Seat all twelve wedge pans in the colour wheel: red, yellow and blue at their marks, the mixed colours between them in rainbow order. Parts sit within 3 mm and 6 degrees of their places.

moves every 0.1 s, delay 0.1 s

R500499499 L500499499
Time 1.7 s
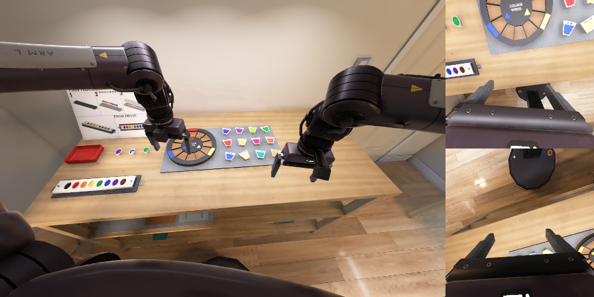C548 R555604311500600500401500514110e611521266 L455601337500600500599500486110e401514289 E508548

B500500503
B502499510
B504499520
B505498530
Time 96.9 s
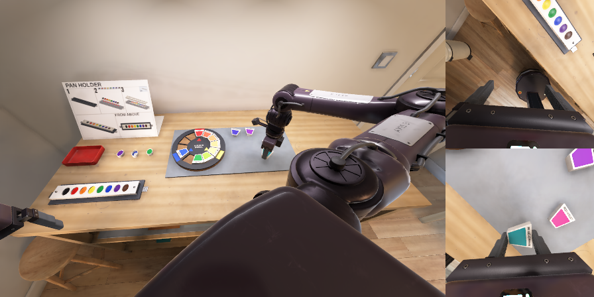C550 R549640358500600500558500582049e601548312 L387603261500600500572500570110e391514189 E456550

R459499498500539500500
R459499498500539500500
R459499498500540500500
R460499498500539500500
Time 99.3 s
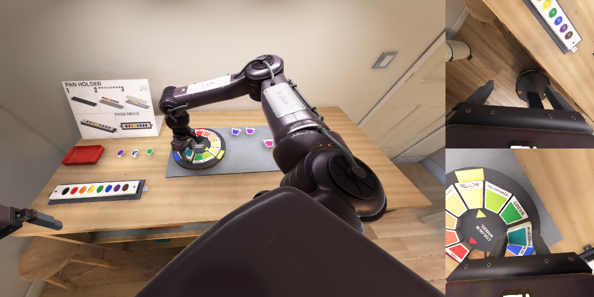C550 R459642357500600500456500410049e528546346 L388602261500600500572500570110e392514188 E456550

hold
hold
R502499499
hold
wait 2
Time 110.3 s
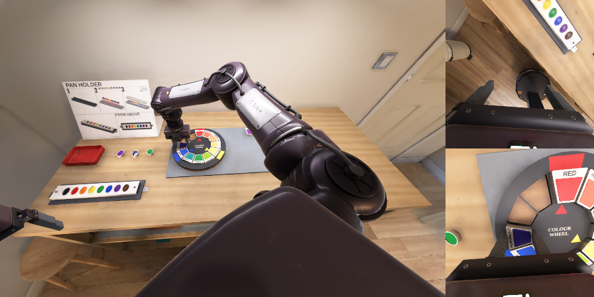C550 R447649375500600500600500507049e507548341 L388603261500600500572500570110e392514188 E456550

hold
hold
hold
R501500499500500500512
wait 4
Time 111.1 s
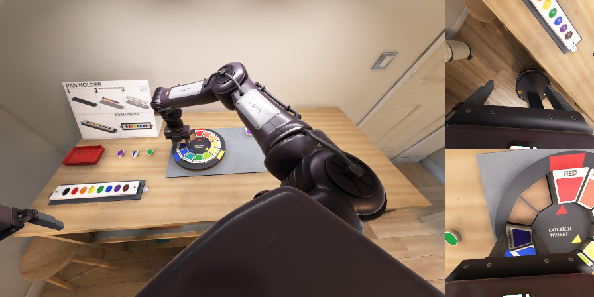C550 R447649375500600500600500507060e507549341 L388603261500600500572500570110e392514188 E456550

hold
R502496499
R502490499
R502486499
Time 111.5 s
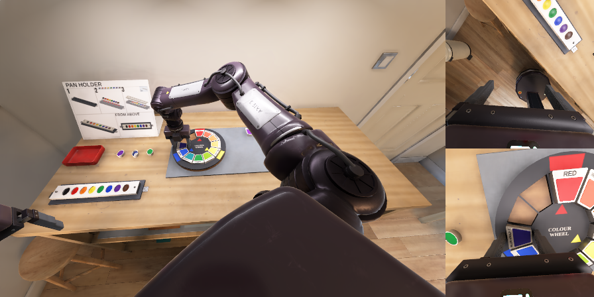C550 R447648375500600500600500507061e508548341 L388603261500600500572500570110e392514188 E456550

R502484499
R508485501500503500500
R516489503500508500500
R527494508500514500500
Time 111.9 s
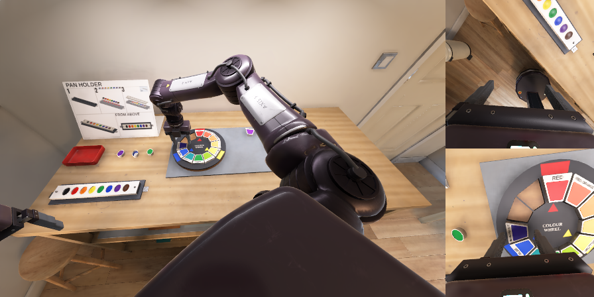C550 R451641376500600500600500502061e513544342 L388603261500600500572500570110e393514188 E456550

R538497512500520500500
R548499515500526501500
R556500518500530501500
R560500519500532500500
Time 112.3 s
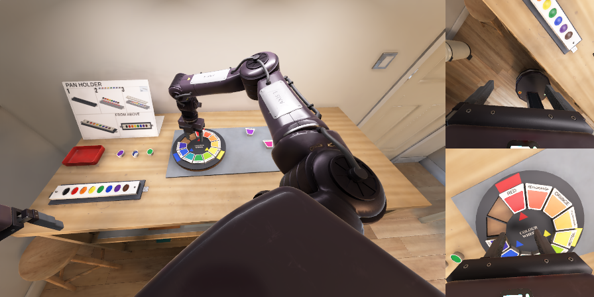C550 R467641382500600500595501470061e525544346 L388603261500600500572500570110e392514188 E456550

R560500518500532500500e539503501
R559499518499532500500e537501498
R558499518499532500500
R559499519500532499500
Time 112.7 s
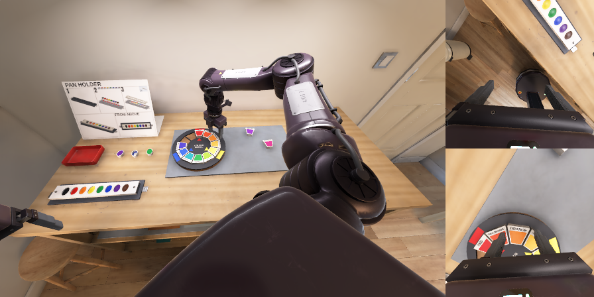C550 R497640392499600500564500423061e550545346 L388602261500600500572500570110e392514188 E456550

R560499519500532499500
R559499518500531500500
R557499518500531500500
R552499516500528500500
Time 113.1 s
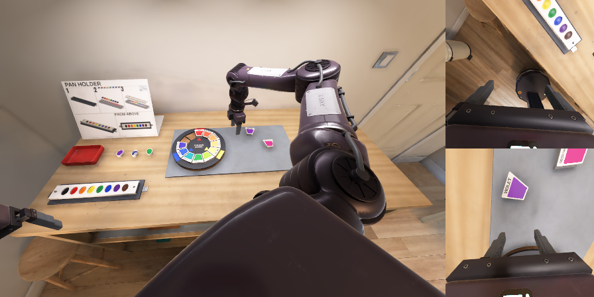C550 R520640400500600500526500403061e561547343 L388602261500600500572500570110e392514188 E456550

R543499513501524500500e507500496
R531500509501518499500
R520503506500511499500
R511506503500506500500
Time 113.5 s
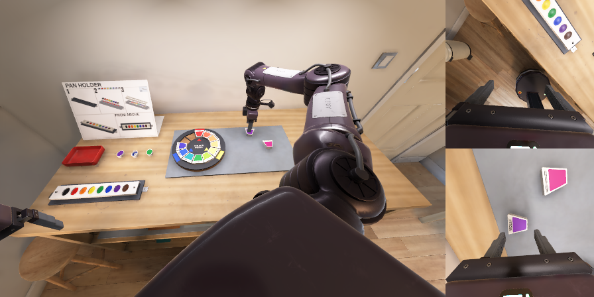C550 R537641406500600500493500400061e566549341 L388603261500600500572500570110e391514188 E456550

R504508500
R501509498
R500506498
R500503498
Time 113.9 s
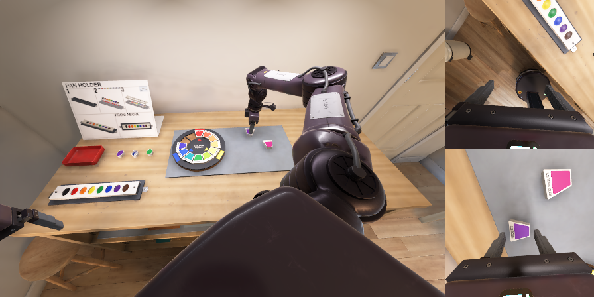C550 R539646406500600500490500401061e566550341 L388603261500600500572500570110e392514188 E456550

hold
hold
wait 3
R499498498
hold
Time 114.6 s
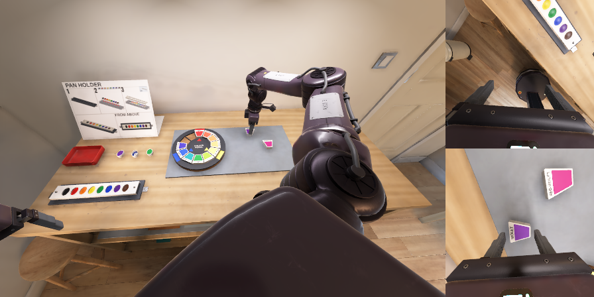C550 R539646406500600500490500401061e566551341 L388603261500600500572500570110e392514188 E456550

hold
hold
R500504498500502500500
R500510498500504500500
R500513499
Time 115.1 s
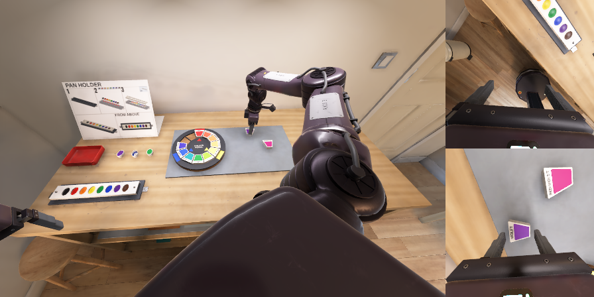C550 R539648406500600500487500401061e565552342 L388603261500600500572500570110e392514188 E456550

R500513499500501500500
R500508498
hold
hold
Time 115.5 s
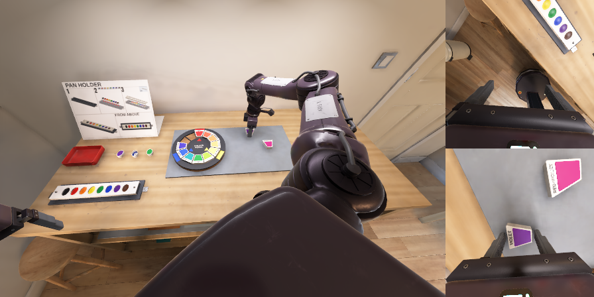C550 R539652406500600500486500401061e564553342 L388603261500600500572500570110e392514188 E456550

R500498498501500500475
hold
R500499499
hold
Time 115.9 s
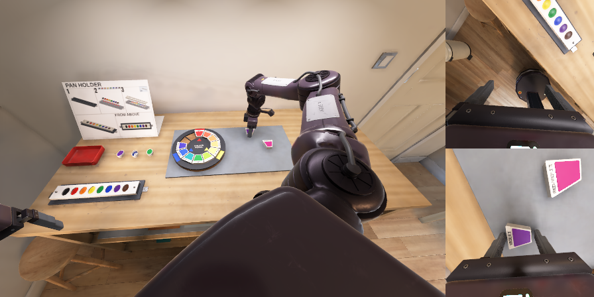C550 R539652406500600501486500401050e564553342 L388603261500600500572500570110e392514188 E456550

hold
hold
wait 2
R500493498
R500486498
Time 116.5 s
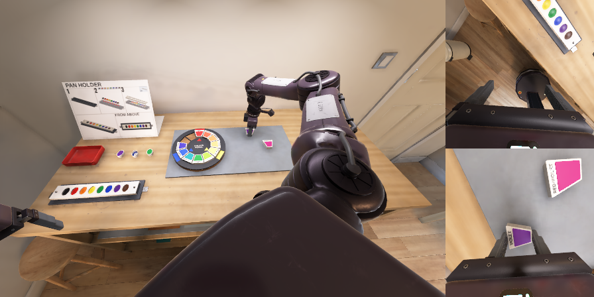C550 R539651406500600500486500401049e565553342 L388603261500600500572500570110e392514188 E456550

R499480498
R497478498500499500500
R489479496500496500500
R479483493500492499500
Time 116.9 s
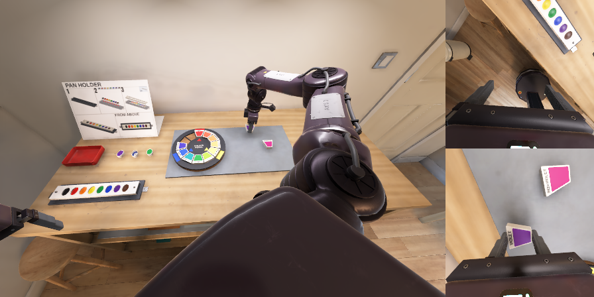C550 R536643406499600501488500401049e566550341 L388603261500600500572500570110e391514188 E456550

R466490491500486499500
R455495489500482500500
R445498486500478500500e471495509
R439498484500475500500e465494510
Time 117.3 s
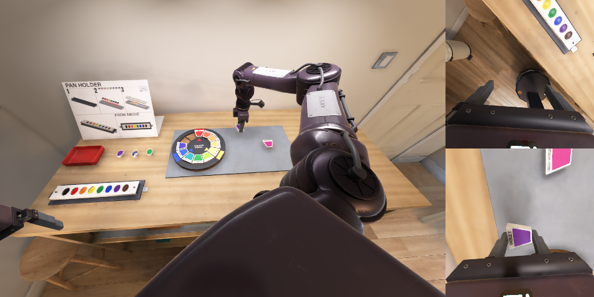C550 R517641401500600500516500401049e558548344 L388603261500600500572500570110e392514188 E456550

R437498484500475500500e460497509
R437499484500475500500e454497507
R437498484500474500500
R437497484500474501500
